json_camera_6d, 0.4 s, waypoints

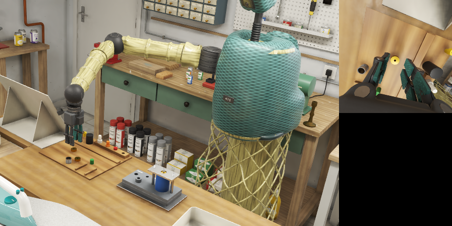R -451 123 2070, -9 91 40, 56 -28 78, 40. Camera 1042, 9 -91 -39
{"arm": {"position": [-0.451, 0.123, 2.070], "rotation": [-0.825, -0.293, 0.483, 0.557, -0.284, 0.780], "gripper": 0.040}}

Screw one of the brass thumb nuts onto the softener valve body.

{"arm": {"position": [-0.454, 0.164, 2.084], "rotation": [-0.825, -0.294, 0.483, 0.557, -0.280, 0.781], "gripper": 0.040}}
